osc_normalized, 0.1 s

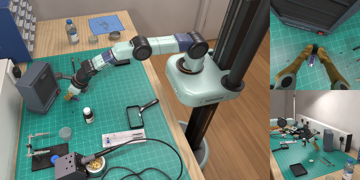R 586 -63 23, 50 -26 -83, -47 -88 0, 16. Camera 459 618 756, -17 -65 -74, -97 25 0

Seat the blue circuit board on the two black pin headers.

[0.000, 0.003, -0.005, 0.000, 0.000, 0.000, 0.68]
